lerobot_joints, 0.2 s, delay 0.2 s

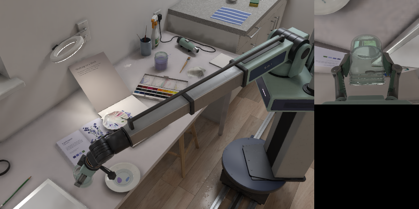R joints -34 83 251 248 -24 -63 54, 952 505 64, 49 -11 -86, 22 97 0, 68. Torso joints 642. Base. Camera 626 1159 1056, 2 -74 -67, -100 -2 -1
{"j1.pos": -33.9, "j2.pos": 82.7, "j3.pos": 250.8, "j4.pos": 248.2, "j5.pos": -24.4, "j6.pos": -63.1, "j7.pos": 54.3, "grip.pos": 71, "t1.pos": 642.2, "forward.pos": 0.0, "left.pos": 0.0, "turn_left.pos": 0.0}

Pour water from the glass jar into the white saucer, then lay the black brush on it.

{"j1.pos": -33.8, "j2.pos": 81.1, "j3.pos": 253.8, "j4.pos": 251.1, "j5.pos": -24.9, "j6.pos": -61.2, "j7.pos": 54.7, "grip.pos": 100, "t1.pos": 642.3, "forward.pos": 0.0, "left.pos": -0.1, "turn_left.pos": 0.0}
